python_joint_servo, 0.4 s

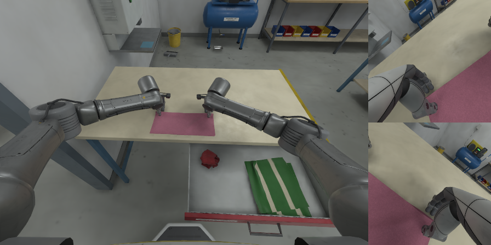R joints 51 31 -60 80 38 -71 58, 730 -137 844, -20 0 -98, 98 -1 -20, 32, tips 15 26 134, 25 75 135, 7 75 135, -11 75 132. L joints 60 35 -74 78 48 -60 60, 743 133 845, -20 1 -98, -98 8 20, 32, tips 15 -27 134, 25 -75 135, 7 -75 136, -11 -75 131. Torso joints 788. Base. Head 0 50. Camera 134 0 1482, 64 0 -77, 0 -100 0
right.servo_j([0.895, 0.536, -1.044, 1.397, 0.660, -1.235, 1.021])
right.gripper.move(0.032)
right.move_thumb(0.015, 0.026, 0.134)
right.move_index(0.025, 0.075, 0.135)
right.move_middle(0.007, 0.075, 0.135)
right.move_ring(-0.011, 0.075, 0.132)
left.servo_j([1.045, 0.602, -1.293, 1.364, 0.830, -1.053, 1.047])
left.gripper.move(0.032)
left.move_thumb(0.015, -0.027, 0.134)
left.move_index(0.025, -0.075, 0.135)
left.move_middle(0.007, -0.075, 0.136)
left.move_ring(-0.011, -0.075, 0.131)
torso.move(0.788)
base.move(0.000, 0.000, 0.000)
head.move(-0.001, 0.877)

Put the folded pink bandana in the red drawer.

right.servo_j([0.897, 0.536, -1.043, 1.394, 0.655, -1.231, 1.021])
right.gripper.move(0.033)
left.servo_j([1.044, 0.603, -1.292, 1.365, 0.821, -1.050, 1.050])
left.move_thumb(0.014, -0.027, 0.134)
left.move_index(0.025, -0.075, 0.136)
